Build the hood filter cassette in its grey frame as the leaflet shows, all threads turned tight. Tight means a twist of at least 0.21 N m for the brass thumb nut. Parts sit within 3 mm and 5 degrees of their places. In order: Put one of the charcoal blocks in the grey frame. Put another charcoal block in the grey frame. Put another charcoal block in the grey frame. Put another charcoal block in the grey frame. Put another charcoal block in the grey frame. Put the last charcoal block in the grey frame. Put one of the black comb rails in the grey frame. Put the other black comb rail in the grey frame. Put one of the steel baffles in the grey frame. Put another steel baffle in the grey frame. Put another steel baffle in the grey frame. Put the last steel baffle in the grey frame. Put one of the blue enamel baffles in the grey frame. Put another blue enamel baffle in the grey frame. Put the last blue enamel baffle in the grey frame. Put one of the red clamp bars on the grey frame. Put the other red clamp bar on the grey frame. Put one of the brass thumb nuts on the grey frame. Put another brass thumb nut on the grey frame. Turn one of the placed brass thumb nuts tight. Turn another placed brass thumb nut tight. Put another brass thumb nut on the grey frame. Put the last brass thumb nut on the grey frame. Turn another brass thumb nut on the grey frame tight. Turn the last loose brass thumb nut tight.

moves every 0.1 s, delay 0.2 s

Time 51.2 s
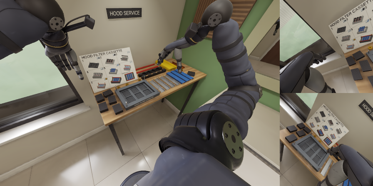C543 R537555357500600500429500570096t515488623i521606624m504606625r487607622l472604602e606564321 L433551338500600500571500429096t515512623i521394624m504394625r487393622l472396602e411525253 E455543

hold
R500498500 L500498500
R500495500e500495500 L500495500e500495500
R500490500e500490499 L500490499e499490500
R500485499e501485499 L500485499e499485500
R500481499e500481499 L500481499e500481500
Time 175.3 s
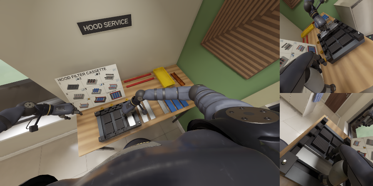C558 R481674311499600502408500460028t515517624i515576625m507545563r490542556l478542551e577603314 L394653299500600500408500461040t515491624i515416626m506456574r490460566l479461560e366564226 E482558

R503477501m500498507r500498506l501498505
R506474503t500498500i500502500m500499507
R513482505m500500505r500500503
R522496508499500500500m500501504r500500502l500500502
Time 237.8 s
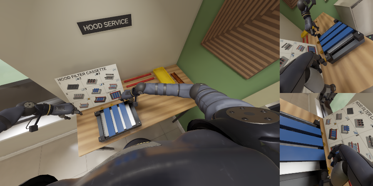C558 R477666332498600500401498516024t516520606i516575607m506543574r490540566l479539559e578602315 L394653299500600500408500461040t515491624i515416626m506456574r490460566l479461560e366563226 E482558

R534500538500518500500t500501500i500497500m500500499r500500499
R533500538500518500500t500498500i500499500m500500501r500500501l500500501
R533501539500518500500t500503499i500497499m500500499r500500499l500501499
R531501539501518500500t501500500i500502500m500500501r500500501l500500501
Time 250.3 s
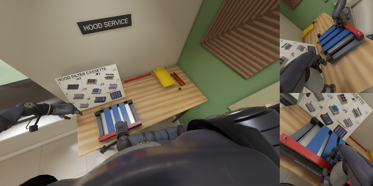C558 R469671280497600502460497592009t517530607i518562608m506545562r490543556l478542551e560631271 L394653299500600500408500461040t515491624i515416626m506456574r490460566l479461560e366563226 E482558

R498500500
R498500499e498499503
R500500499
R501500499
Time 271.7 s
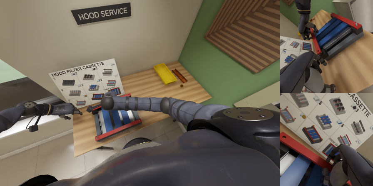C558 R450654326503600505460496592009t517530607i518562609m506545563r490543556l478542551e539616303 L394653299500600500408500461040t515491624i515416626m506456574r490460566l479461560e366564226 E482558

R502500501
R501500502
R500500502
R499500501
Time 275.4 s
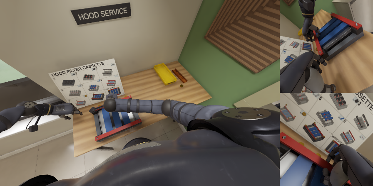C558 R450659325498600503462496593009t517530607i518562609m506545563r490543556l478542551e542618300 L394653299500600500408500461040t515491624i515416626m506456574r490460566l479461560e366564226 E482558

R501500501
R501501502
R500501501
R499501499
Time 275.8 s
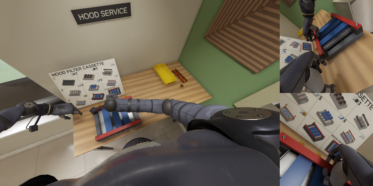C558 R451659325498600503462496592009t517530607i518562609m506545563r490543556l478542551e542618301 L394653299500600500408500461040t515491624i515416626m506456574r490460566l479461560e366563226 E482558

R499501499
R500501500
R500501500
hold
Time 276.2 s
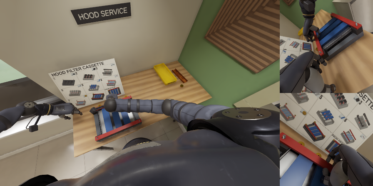C558 R450660325498600503462496593009t517530607i518562609m506545563r490543556l478542551e542618301 L394653299500600500408500461040t515491624i515416626m506456574r490460566l479461560e366563226 E482558

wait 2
Rt500501499i501496498
Rt499500500i500499500
Rt500498500i500502500
Rt500497500i500503500
Rt500496501i500504499
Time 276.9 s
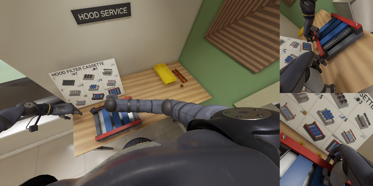C558 R450660325498600503462496592009t517529607i518563609m506545563r490543556l478542551e542618301 L394653299500600500408500461040t515491624i515416626m506456574r490460566l479461560e366563226 E482558

Rt500495500i499506499m500499503r500499502l500499501
Rt500498499m500499507r500497503l501497503
Rt500499499m500498507r500499505l500499504
Rm500499507r500499504l501499503 L500499500
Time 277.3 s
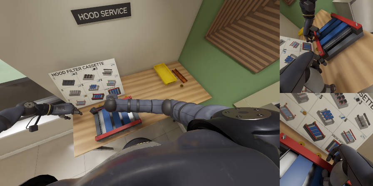C558 R450660325498600503462496592016t517525607i518567608m506545563r490543556l478542551e542618301 L394653299500600500408500461040t515491624i515416626m506456574r490460566l479461560e366563226 E482558

R500495500i500499500m500500505l500501504e501494500 L500494500e500494500
R500486500r500500502l501499504e501486500 L500486500e500486500
R501479499r500500502l501499504e501480500 L501480500e500480500
R501477499m500500501r500500502e501479500 L501477499e500478500
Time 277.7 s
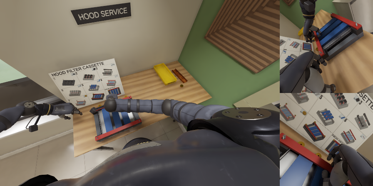C558 R450660325498600503462496592017t517524606i517570608m506543572r490541561l478540555e542618301 L394653299500600500408500461040t515491624i515416626m506456574r490460566l479461560e366563226 E482558

R500479500r500500502e501479500 L500478499e500479500
R500485500r500500502e501482500 L500484500e500483501
R500493500r500500502e501490500 Le500491501
hold
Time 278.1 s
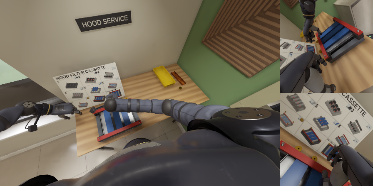C558 R450660325498600503462496592017t517524606i517569608m506543574r490541564l479539559e542618301 L394652299500600500408500461040t515491624i515416626m506456574r490460566l479461560e366563226 E482558

L500500500
hold
hold
hold
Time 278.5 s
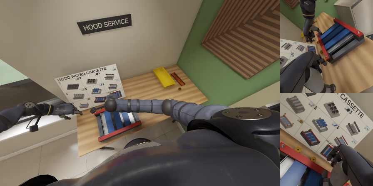C558 R450661325498600503462496592017t517524606i517569608m506543574r490541566l479539559e542618301 L394653299500600500408500461040t515491624i515416626m506456574r490460566l479461560e366563226 E482558

Lt500502500i501497500m500500503
Lt500508501i503490501m499496521
Lt500515500i505483500m498475543
Lt500518499i506484499m500451545
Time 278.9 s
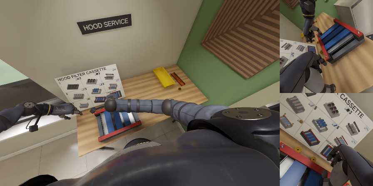C558 R450660325498600503462496592017t517524606i517569608m506543574r490541566l479539559e542618301 L394653299500600500408500461040t515491624i515416626m506456574r490460566l479461560e366563226 E482558

Lt500513498i506489498m501443528
Lm502466509
Lm501481500
Lt500501500
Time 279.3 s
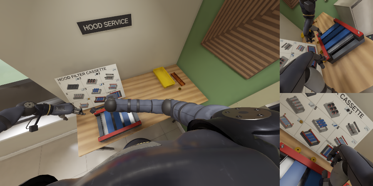C558 R450660325498600503462496592017t517524606i517569608m506543574r490541566l479539559e542618301 L394653299500600500408500461083t515508624i521397625m505423622r490460566l479461560e366563226 E482558

hold
Ri500501500
Rt501498505i499505506m500500505
Rt501488514i501517515m499504523
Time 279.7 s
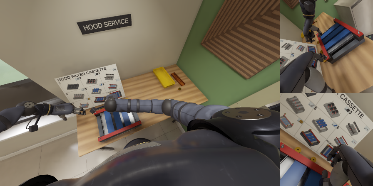C558 R450660325498600503462496592017t517524606i517569608m506543574r490541566l479539559e542618301 L394653299500600500408500461096t515512623i523394624m506394625r490460566l479461560e366563226 E482558

Rt501475517i503528516m498527543
Rt499469511i504529508m500552544
Rt500477503i505515502m501557526
Rt498489499i504505500
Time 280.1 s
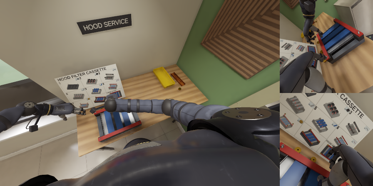C558 R450660325498600503462496592054t518506623i518594625m504556610r490541566l479539559e542618301 L394653299500600500408500461096t515512623i523394624m506394625r490460566l479461560e366563226 E482558

Rt498495499i503502500m501517500
hold
Rm500502500
hold
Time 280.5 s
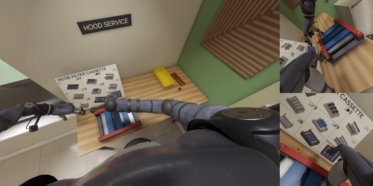C558 R450660325498600503462496592096t516488623i523605625m506605626r490541566l479539559e542618301 L394653299500600500408500461096t515512623i523394624m506394625r490460566l479461560e366563226 E482558

R501500500500499500500t500505502i500495501m500495500 L502500503t500493501i500508501m500505500
R503500502500497500500t500512502i500488501m500488500 L507501517t500486501i500515501m500512500
R505499504500493500500t500512501 L513505530t500486501i500514500m500512500
R509500508499488500500t500511500i500494498m500489499 L523513533t500490501i500511500m500512500
R513501511499485500500i500493499m500489500 L532521530t500494500i500512500m500512500
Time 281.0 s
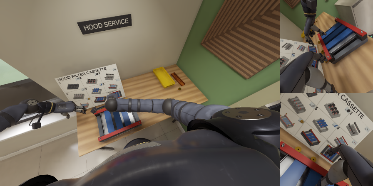C558 R451660326498600503459496591087t515494624i523595627m506598626r490541566l479539559e543618302 L396654305500600500408500461085t515504624i523406626m506402625r490460566l479461560e367564230 E482558

R514500511500483500500i500490500m500488500 L536526527t500499498i500513500m500512500e514516535
R514500510500482500500t500503498i500487500m500488500 L537527524t500499498i500512500m500512500
R514500509500482500500t500510500i500488500m500488500 L535525522t500491500i500505500m500512500
R514500510500482500500t500512500i500490500m500493500 L532523520t500488500i500505500m500505500
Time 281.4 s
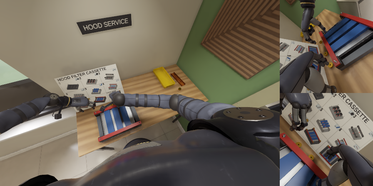C558 R455660329498600503441497581068t515504625i523587625m506586625r490541566l479539559e552615307 L407662316500600500408500461063t515495625i523419625m506415625r490460566l479461560e372571244 E482558

R513500511499482500500t500512500i500495500m500495500 L523517515t500489500m500505500
R513500511499482499500t500510500i500497500m500497500 L514511509t500495500i501500500m500501500
R514500510500483499500t500502500i500497500m500496500 L506505504t500498500i500503500m500505500r500500499
R514500509500483500500t500501500i500499500m500498500e517479515 Lt500497500i500501500m500502500r499500500
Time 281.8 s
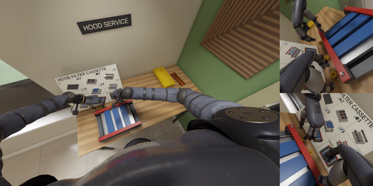C558 R462661334498600501419497559042t515517624i523573625m506574625r490541566l479539559e562609313 L421672325500600500408500461043t515484624i523427625m506426625r490460566l479461560e379579256 E482558

R513500510500482500500t500502500i500499500 Lt500498500i500501500m500501500
R513500511500482500500t500508499i500497499m500497499r500500498l500500499 Lt500492499i500503499m500503499r500500499l500500499
R513501510499482500500t500502500i500501500m500501500r500499500l500500501 Lt500497500i500499500m500499500r501500500l500500501
R512502510499482499500l500500501 Lt500496500i500501500m500501500l500500499
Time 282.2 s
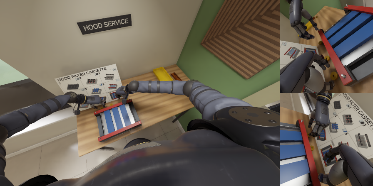C558 R468661339498600501406498535037t515520625i523572625m506572625r490541566l479539559e569600320 L422673326500600500408500461038t515482625i524428625m506428625r490460566l479461560e380580257 E482558

R509504509500482499500l500500501 Lt500501500i500498500m500498500r500500501l500500501
R506506507500482500500r500500501 Li500499500m500499500
R504509506500482500500
R502511507500482500500
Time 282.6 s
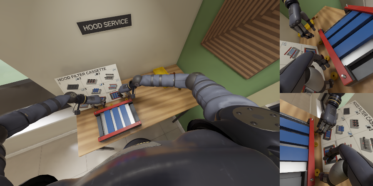C558 R472662343499600501400499508036t515521624i523572625m506573625r490540566l479539560e571592324 L422673326500600500408500461034t515478624i524429625m506428625r490460566l479461560e380580257 E482558

R500515505499482499500
R499516504500482499500
R498515504500483500500
R498513504500485500500
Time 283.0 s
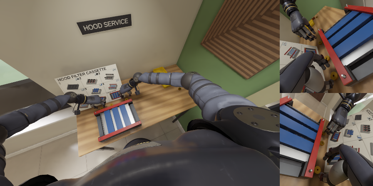C558 R473668346500600500402500481036t515521625i523572625m506573625r490540566l479539560e566592326 L422673326500600500408500461036t515479624i524428625m506428625r490460566l479461560e380580257 E482558

R498509502500489500500
R499506501500493500500
hold
R500500500500499500500
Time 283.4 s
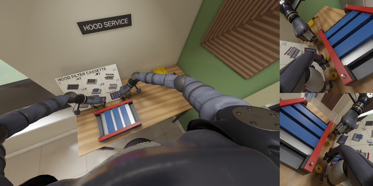C558 R472673347500600499407499462036t515521625i523572625m506573625r490540566l479539560e558596324 L422673326500600500408500461036t515479624i524428625m506428625r490460566l479461560e380580257 E482558

hold
hold
R501503499501500500500 L500502500
R501507499 L500506500
R501512499 L500511500
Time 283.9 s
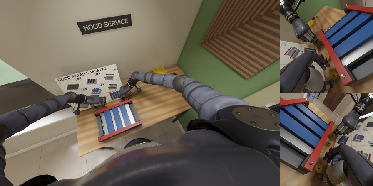C558 R472673347500600499408499461036t515521625i523572625m506573625r490540566l479539560e557596324 L422673326500600500408500461036t515479624i524428625m506428625r490460566l479461560e380580257 E482558

R500515500 L500515500e506507505
R500516500 L500516500499500500500
R500514499 L499514500
R500510500501500499500 L500511500
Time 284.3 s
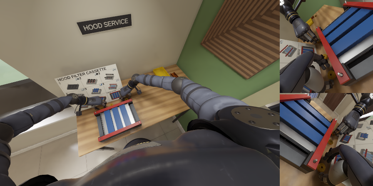C558 R472679347500600500408499461036t515521625i523572625m506573625r490540566l479539560e555598323 L422678326500600500408500461036t515479624i524428625m506428625r490460566l479461560e382583258 E482558

R500506500t500505500i500496500m500496500 L500507500t500496500i500503500m500503500
Rt500506500i500495500m500495500 L500503500500499500500t500495500i500504500m500504500
R501501499500501500500i500495500m500495500 Li500504500m500504500
R500500500t500505500i500495500m500495500 Lt500496500i500504500m500504500
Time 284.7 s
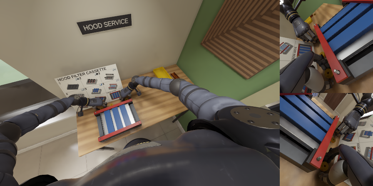C558 R473683347500600501408501461032t515523625i523571626m506571625r490540566l479539560e553600321 L422683326500600499408500461033t515477624i524429625m506429625r490460566l479461560e384586259 E482558

Rt500504500i500495500m500495500 Lt500497500i500504500m500504500
R500499500t499504500i500495500m500495500 Lt500497500i500504500m500504500
Rt500502499i500499499m500499499 Lt500496500i500504500m500504500
Rt500507498i500498499m500498499r500501498l500500498 Lt500499500i499500500m501500500
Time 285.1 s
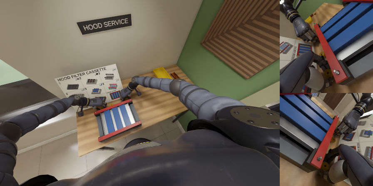C558 R472683347500600501408501461023t515528625i523565626m506565626r490540566l479539560e553600321 L422683326500600499408500460023t515473624i524434625m506434625r490460566l479461560e384586259 E482558

Rt501512497i500496499m500496498r500500497l501500497 Lt500495498i500501499m500501499r500500499l500500499
R500500500t501512497i499495499m500495498 Lt501490497i499503498m500503498r500500497l501500497
Ri499493498m500494498r500500497l501501497 Lt501489497i500505499m499505498
R500498500t501511497m500493498r500500497 L500499500i499505499r500500497l501499497
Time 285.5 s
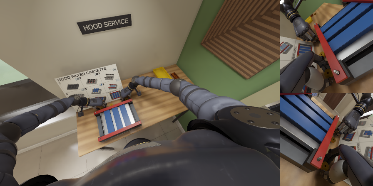C558 R473683347500600501408501461021t515529624i524565626m506565625r490540564l479539558e553600321 L422683326500600499408500460022t515472624i524435625m507435625r490460566l478461560e384586259 E482558

R500491499r500500497l500500498e505493505 L500493499t500491498r500500497l501500497
R500482499m500494498r500500497l500500498 L500487499i499505499r500500497
R501468499 L500480500501498500500r500500497l500500498
R502459497500498500500t501512497r500501497l500501498 L501474499500496500500
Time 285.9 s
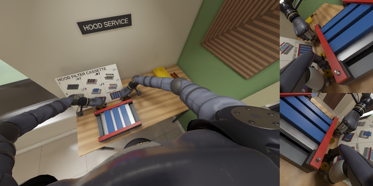C558 R473680347500600501408501461020t515529624i524564625m506565626r491540561l479539555e554599322 L422681325500600499408500460021t515471624i523435625m506435625r490460562l479461556e384585259 E482558

R504459493500495501500 L501474498500493501500m500505499r500500497l500500498
R507467487499492500500e516484508 L501479496500490501500
R510477481499489500500t502512497r499501498l500501498e514487506 L502483494500486500500r500499498l500499498e489478493
R512485476500486500500 L502485494500484500500e490476496
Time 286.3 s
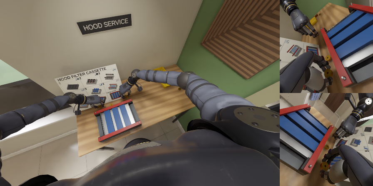C558 R474664345500600501410500457020t515529624i524564625m506565626r491541558l479540553e561592326 L422671325499600500412499453020t515471624i523435625m506435625r491460559l479461553e379578256 E482558

R514491472500483500500 L502486494500483500500
R515494472499483500500r500502499l500501499 L502487494500482500500m500505498r499499499l500499499
R513496475499485499500 L502489495500484500500e497474504
R511497480499487499500 L502490495499488499500e498481502
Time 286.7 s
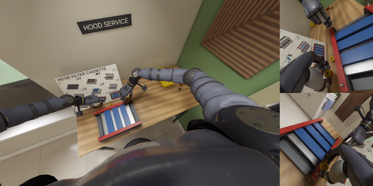C558 R479658336500600501420500440020t516529624i524564625m506565625r490542556l478541551e568588328 L423665323499600500424499436020t515471624i523435625m506435625r491460557l479459552e375568254 E482558

R509496482500489500500 L502492495499489499500r500498499
R510496479500487500500 L503491495500487500500
R513495474499484500500 L503488494500484500500
R515495470499483500500 L500486493500482501500
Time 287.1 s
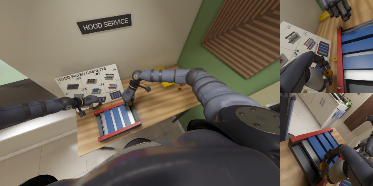C558 R484656325500600501436500424020t516529624i524564625m506565625r490543555l478542551e571588327 L424660320500600499440499420020t515471624i523436625m506435625r490458556l478459551e373559255 E482558

R516494469500482499500e504495501 L501486494500482501500
R516494470500482499500e503494502 L501487494500482500500
R516495472499482500500 L500488495501482500500
R516496471499482500500 L498491494501482500500
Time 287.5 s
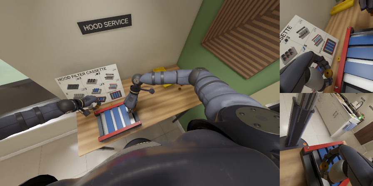C558 R491654312500600501458501409020t516529624i524564625m506565625r490543555l478542551e573587328 L425654318499600499463499407020t515471624i523436625m506435625r490457556l478459551e370567243 E482558

R515495470500482499500 L495493493500482500500
R513498473500484499500 L492495493500482500500
R511504478499487500500 L491497493500482500500
R508513485499491500500 L491503493500484500500
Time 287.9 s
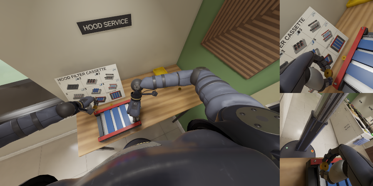C558 R498652299500600501484501401020t516529624i524564625m506565625r490543555l478542551e574586327 L423650315500600500490500400020t515471624i523436625m506435625r490457556l478459551e369571236 E482558

R504521492500495500500 L492510494500488501500
R502521497500498500500 L495517496500492501500
R500516499 L497523498500496500500
R500509500 L499521499
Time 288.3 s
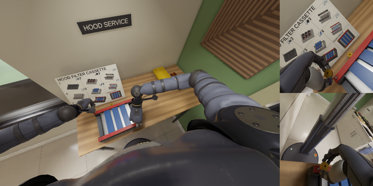C558 R501659294500600500496500400020t516529624i524564625m506565625r490543555l478542551e573589326 L419653312499600500512500401020t515471624i523436625m506435625r490457556l478459551e370574233 E482558

L500515500
L500508500
hold
hold
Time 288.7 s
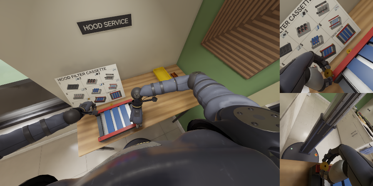C558 R501662293500600500496500400020t516529624i524564625m506565625r490543555l478542551e572591325 L419661312500600500514500401020t515471624i523436625m506435625r490457556l478459551e371578234 E482558

R500500500
hold
L500500500e503510492
Le505518486
Re498497502 Le506519485
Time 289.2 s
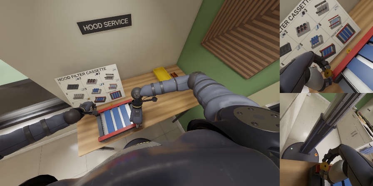C558 R501662294500600500496500400020t516529624i524564625m506565625r490543555l478542551e572591325 L419661312499600500514500401020t515471624i523436625m506435625r490457556l478459551e371579234 E482558

Le507518486
Le508519486
L501500500e509520486
Le510519487
